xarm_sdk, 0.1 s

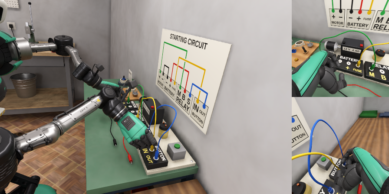R 674 -198 88, 65 17 -74, 26 -97 0, 10, tips 18 30 106, 17 67 107, 6 43 72, -10 40 66, -22 39 59. L 579 54 97, 37 -44 -81, -77 -64 -1, 9, tips 18 -30 107, 18 -64 108, 6 -43 74, -10 -41 66, -22 -39 59. Base. Camera 507 -683 482, 23 88 -41, 97 -21 9
right.set_servo_cartesian([673.8, -197.7, 87.7, 179.9, -42.2, 14.9])
right.set_gripper_position(92)
right.move_thumb(17.5, 29.6, 106.4)
right.move_index(17.3, 66.8, 107.5)
right.move_middle(6.5, 43.2, 72.0)
right.move_ring(-10.3, 40.2, 65.8)
right.move_little(-21.6, 38.7, 59.0)
left.set_servo_cartesian([578.9, 53.8, 97.2, -179.6, -35.4, -50.7])
left.set_gripper_position(82)
left.move_thumb(17.7, -29.5, 106.7)
left.move_index(17.6, -64.3, 107.7)
left.move_middle(6.0, -43.3, 73.8)
left.move_ring(-9.6, -40.5, 65.7)
left.move_little(-21.5, -38.7, 59.5)
base.move(0.0, 0.0, 0.0)

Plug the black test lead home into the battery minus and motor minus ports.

right.set_servo_cartesian([647.7, -198.2, 94.4, 180.0, -37.9, 25.3])
right.set_gripper_position(85)
right.move_thumb(17.5, 29.9, 106.3)
right.move_index(17.3, 64.8, 107.5)
right.move_middle(6.5, 43.5, 74.1)
right.move_little(-21.0, 39.3, 58.9)
left.set_servo_cartesian([566.3, 92.9, 92.6, -180.2, -27.7, -56.9])
left.set_gripper_position(85)
left.move_thumb(17.3, -29.4, 106.1)
left.move_index(18.0, -64.3, 107.7)
left.move_middle(5.7, -43.6, 73.9)
left.move_ring(-9.6, -40.0, 65.1)
left.move_little(-21.2, -39.1, 59.2)
base.move(0.1, -0.1, 0.0)
